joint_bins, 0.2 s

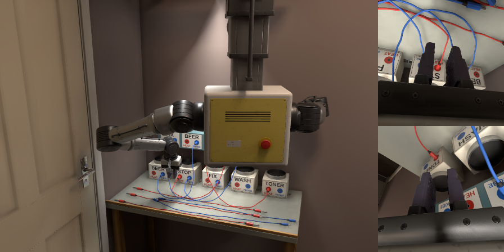R joints 85 28 -102 123 -105 87 -34, 395 -80 270, 8 -10 -99, 77 64 0, 21. L joints 37 68 -69 124 48 -69 48, 379 320 149, 21 -3 -98, 20 98 1, 21. Torso joints 538. Base. Camera -1231 137 838, 96 6 -26, 6 -100 -1

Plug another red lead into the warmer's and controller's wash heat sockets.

116 135 124 136 117 129 171 56 121 133 133 119 126 132 157 56 128 128 128 128
